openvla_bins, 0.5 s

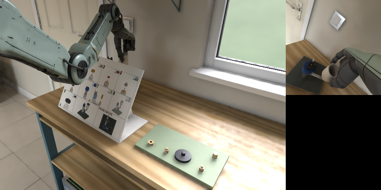R -100 -203 1074, -1 86 51, 48 -44 76, 26, tips 6 25 149, 31 85 150, 8 54 84, -13 50 75. Camera 565, 2 -87 -49

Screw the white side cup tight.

128 128 128 128 128 128 74 133 119 129 122 137 129 128 128 128 128 128 128
